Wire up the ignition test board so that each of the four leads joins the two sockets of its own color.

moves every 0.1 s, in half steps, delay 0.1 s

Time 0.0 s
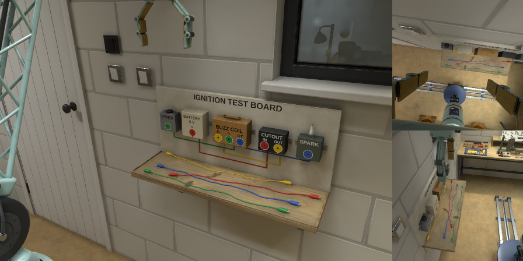C523 R468542543500600500587500450176e415453437

hold
R500506500
R500520500e500518500
R500536500e500536500
R500550500e500546500
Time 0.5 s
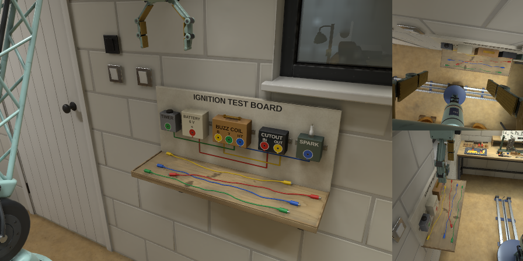C523 R468546543500600500587500450176e415457437

R500552500e500544500
R500548500e500544500
R500542500e500544500
R500530500e500544500
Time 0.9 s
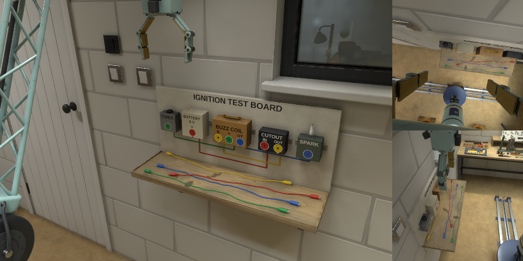C523 R468556543500600500587500450176e415466438

R500516500e500528500
hold
hold
hold
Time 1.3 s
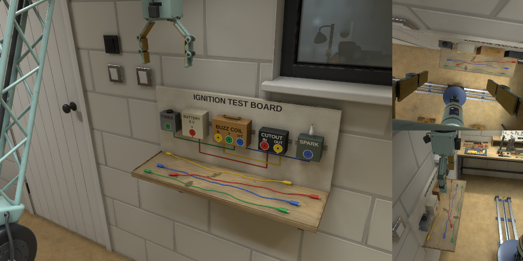C523 R468558543500600500587500450176e415469437

hold
R489524498504500499460
R476550494506502498460
R460580490509504495460
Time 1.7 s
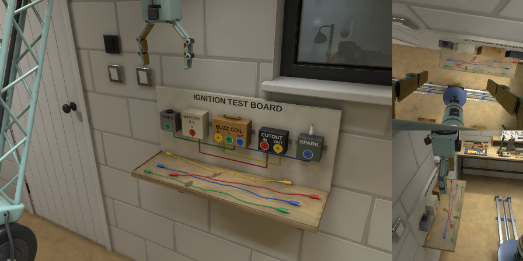C523 R466563543501600502586500450176e414468436

R453598490512504493500
R448612492516504492500
R450616498518504491500
R456618508516504492500
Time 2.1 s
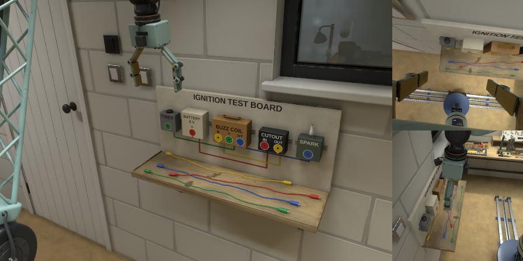C523 R456585542507599510585500447165e407465429

R461620521516504492460
R471620535516504492460
R475618546516504492460
R486614559516504492460
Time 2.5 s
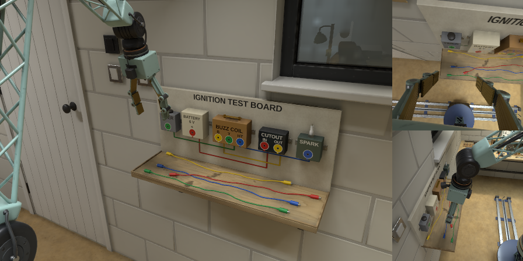C523 R449610548514597519583499444107e405467436

R492610569516504492460
R500604577516504492460
R502602583516504492460
R507598585515504490471
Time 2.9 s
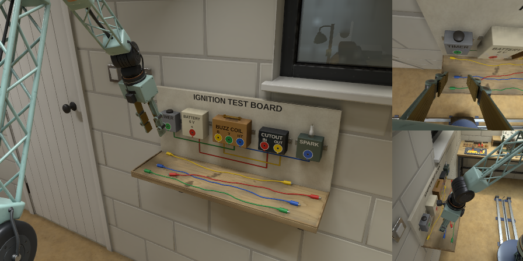C523 R449632563520594527581499441049e407476454

R510596586517504489500
R510594582516504492500
R513592572514502492500
R516574552
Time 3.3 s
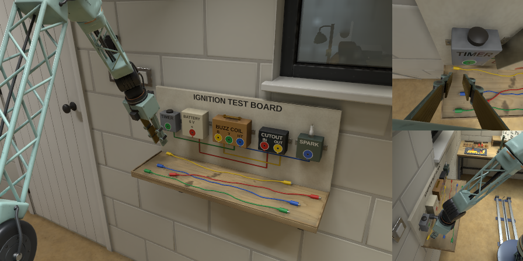C523 R451652580527590534579499439035e409489474

R514552531506500498500
R511522513
hold
hold
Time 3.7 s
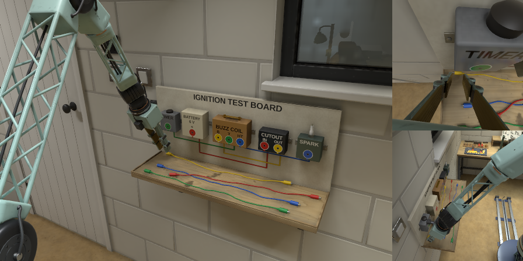C523 R453659583527589535579500439035e411493479

R501498502
hold
hold
R507514506502502499500
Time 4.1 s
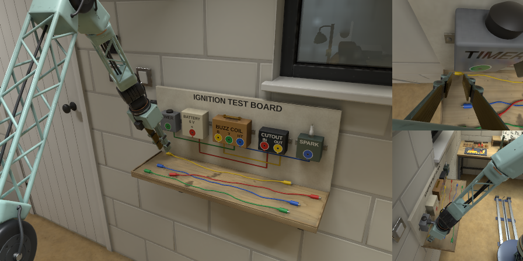C523 R453659584528589536579500439035e411493479

R511528513
R513536517500502500500
R511530513500502500500
R511524511
